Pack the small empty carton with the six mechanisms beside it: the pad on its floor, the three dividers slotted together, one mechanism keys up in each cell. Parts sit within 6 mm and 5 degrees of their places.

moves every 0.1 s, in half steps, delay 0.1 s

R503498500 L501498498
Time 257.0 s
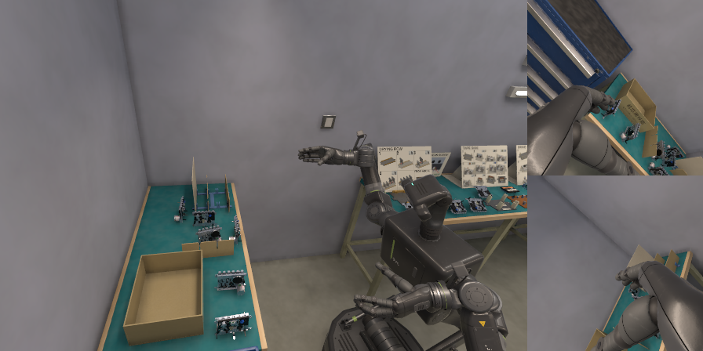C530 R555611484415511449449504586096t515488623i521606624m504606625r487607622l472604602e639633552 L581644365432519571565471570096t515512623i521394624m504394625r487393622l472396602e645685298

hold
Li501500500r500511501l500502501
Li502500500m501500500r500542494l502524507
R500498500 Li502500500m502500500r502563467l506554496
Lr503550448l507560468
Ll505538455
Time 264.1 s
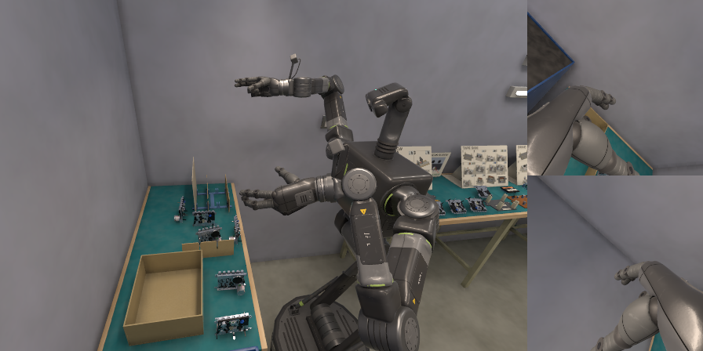C530 R478553510412511454454504589096t515488623i523606624m506606625r490540566l479539560e575560571 L498585389436520574569471567096t515512623i523394624m506394625r490460566l479461560e563632331

B554470494
B550472494
B544476495
B540479496
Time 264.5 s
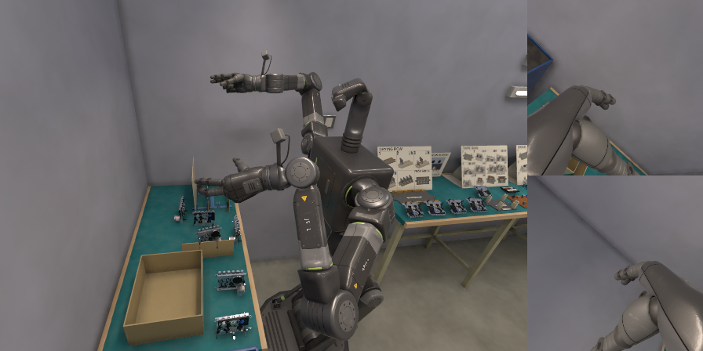C530 R454553519411511455456505590096t515488623i523606624m506606625r490540566l479539560e553560577 L471585398438520576570471565096t515512623i523394624m506394625r490460566l479461560e537632338

B533482496
B526485497
B519489498
B512494499
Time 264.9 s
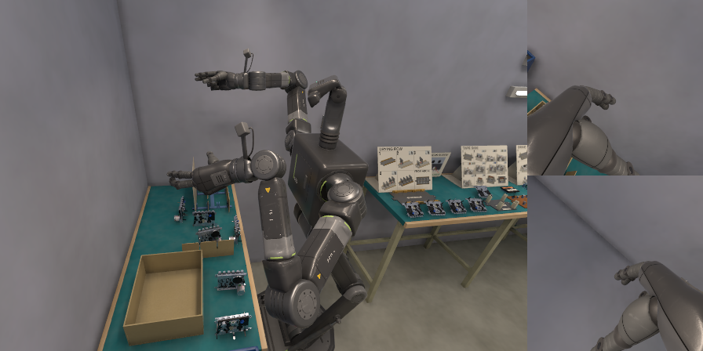C530 R440553524411511456457504590096t515488623i523606624m506606625r490540566l479539560e541560582 L456585404438520576571471565096t515512623i523394624m506394625r490460566l479461560e523632342

hold
hold
hold
hold
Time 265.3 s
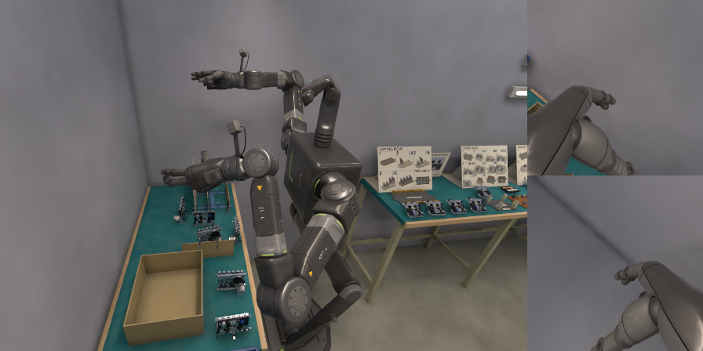C530 R439552525411511456457504590096t515488623i523606624m506606625r490540566l479539560e540560582 L455585404438520576571471565096t515512623i523394624m506394625r490460566l479461560e522632342

hold
hold
hold
hold
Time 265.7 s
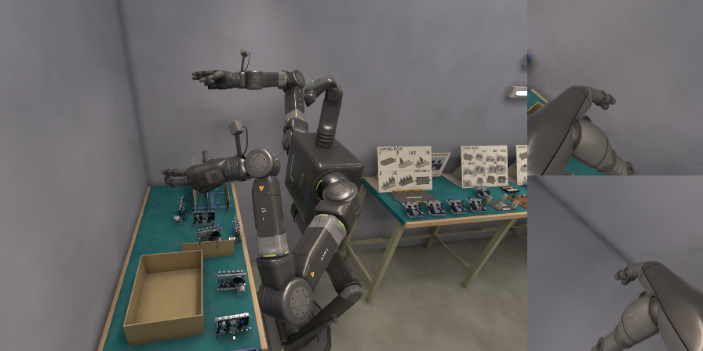C530 R438552525411511457457504590096t515488623i523606624m506606625r490540566l479539560e540560582 L455585404438520576571471565096t515512623i523394624m506394625r490460566l479461560e522632342

hold
hold
R498502499498500499500
R496508499495498496500
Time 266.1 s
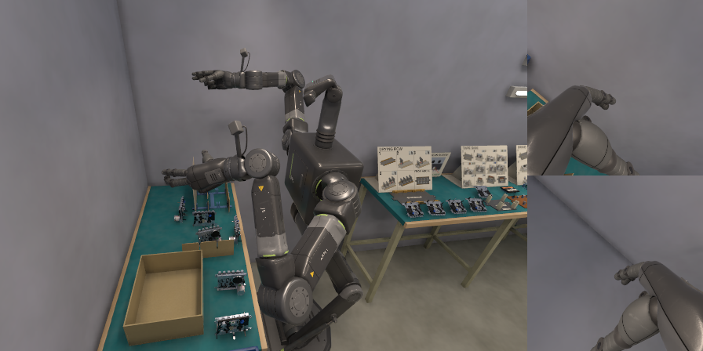C530 R439552525411511457457504590096t515488623i523606624m506606625r490540566l479539560e540560582 L455585404438520576571471565096t515512623i523394624m506394625r490460566l479461560e522632342

R494516498491496493500
R492524497484494488500e499506504
R491532495477492484500e501506506
R491536493472488481500e499510507
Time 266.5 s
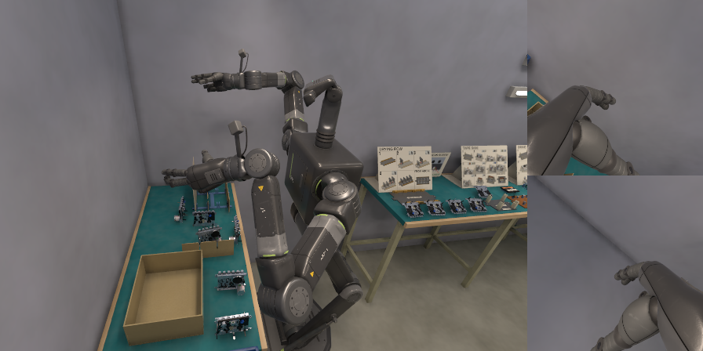C530 R437556524413513453455515588096t515488623i523606624m506606625r490540566l479539560e539561583 L455585404438520576571471565096t515512623i523394624m506394625r490460566l479461560e522632342

R490542487466486478500e494516511
R490548484460486476500e493518512
R492550481453486473500e493520512
R495548478447486471500e493522512
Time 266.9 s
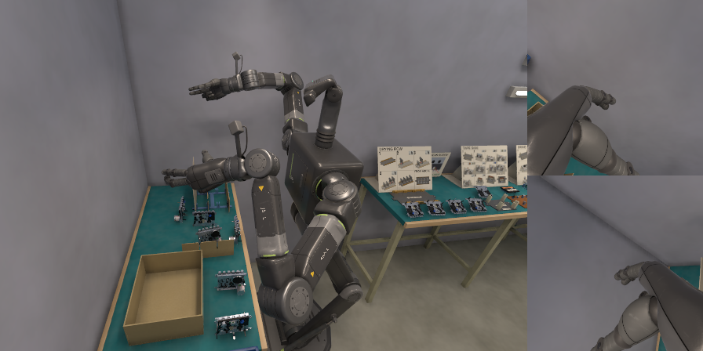C530 R436565521419512442451543576096t515488623i523606624m506606625r490540566l479539560e538564585 L455585404438520576571471565096t515512623i523394624m506394625r490460566l479461560e522632342

R495544473441484469500e492526514
R496538469434484468500e490528515
R496528469426486467500e489530517
R498520470421488468500e489532517
